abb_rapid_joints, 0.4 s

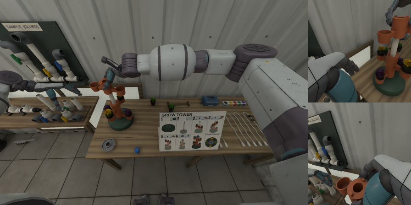R joints 99 22 -94 108 46 -45 109, 627 260 407, -12 66 -74, 98 17 0, 52, tips 22 22 153, 30 95 155, 6 94 154. L joints 37 70 -23 81 111 -71 -29, 614 540 282, -21 -37 -90, -87 50 0, 119, tips 22 14 152, 30 -130 154, 6 -130 154. Torso joints 548. Base. Camera 134 -3 785, 66 -2 -75, -4 -100 0
T_ROB_R: MoveAbsJ [98.6,22.1,-94.4,108.1,45.5,-45.2,109.4], vmax, fine, tool0;
T_ROB_R: g_MoveTo 51.6;
T_ROB_R: Set_thumb [22.1,22.5,153.3];
T_ROB_R: Set_index [30.0,94.6,154.8];
T_ROB_R: Set_middle [5.6,94.3,154.2];
T_ROB_L: MoveAbsJ [37.3,69.7,-22.7,80.8,111.1,-71.2,-28.8], vmax, fine, tool0;
T_ROB_L: g_MoveTo 119.0;
T_ROB_L: Set_thumb [21.5,13.7,151.9];
T_ROB_L: Set_index [29.9,-129.7,153.6];
T_ROB_L: Set_middle [5.8,-130.2,154.5];
Set_torso [548.2];
Set_base [0.0,0.0,0.0];

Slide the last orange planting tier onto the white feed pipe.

T_ROB_R: MoveAbsJ [93.8,21.7,-96.3,106.5,39.0,-43.1,111.0], vmax, fine, tool0;
T_ROB_R: g_MoveTo 36.7;
T_ROB_R: Set_thumb [24.4,47.6,148.2];
T_ROB_R: Set_index [29.8,76.7,151.7];
T_ROB_R: Set_middle [6.5,84.7,152.0];
T_ROB_L: MoveAbsJ [37.3,69.6,-22.7,80.8,111.1,-71.2,-28.8], vmax, fine, tool0;
Set_base [-0.1,-0.1,0.0];
